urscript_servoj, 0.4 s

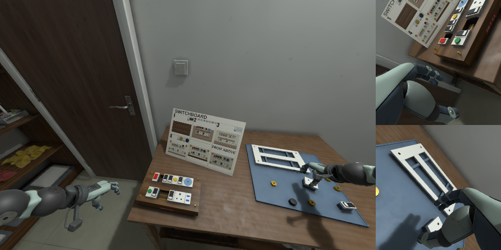R joints 112 114 86 95 70 12 -84, 308 -634 880, -1 2 -100, 87 -49 -2, 55, tips 12 5 104, 20 73 106, 6 73 106, -8 34 56. L joints 103 72 79 124 52 2 -82, 441 220 880, 1 0 -100, -72 70 -1, 55, tips 12 -6 105, 20 -73 106, 5 -74 106, -9 -34 55. Torso joints 663. Base. Camera 137 -24 1413, 78 -21 -58, -26 -97 0
servoj([1.9501, 1.9895, 1.4954, 1.6570, 1.2260, 0.2171, -1.4716]) # right
rq_move(81) # right
set_thumb([0.012, 0.005, 0.104]) # right
set_index([0.020, 0.073, 0.106]) # right
set_middle([0.006, 0.073, 0.106]) # right
set_ring([-0.008, 0.034, 0.056]) # right
servoj([1.8024, 1.2563, 1.3701, 2.1629, 0.9009, 0.0272, -1.4272]) # left
rq_move(80) # left
set_thumb([0.012, -0.006, 0.105]) # left
set_index([0.020, -0.073, 0.106]) # left
set_middle([0.005, -0.074, 0.106]) # left
set_ring([-0.009, -0.034, 0.055]) # left
set_torso([0.663])
set_base([0.000, 0.000, 0.0000])

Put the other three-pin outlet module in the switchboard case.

servoj([1.9324, 1.9505, 1.4222, 1.4786, 1.1214, 0.3293, -1.3650]) # right
set_thumb([0.013, 0.006, 0.104]) # right
set_middle([0.006, 0.074, 0.106]) # right
rq_move(81) # left
set_thumb([0.013, -0.005, 0.105]) # left
set_ring([-0.008, -0.034, 0.055]) # left
set_base([0.000, 0.000, 0.0002])
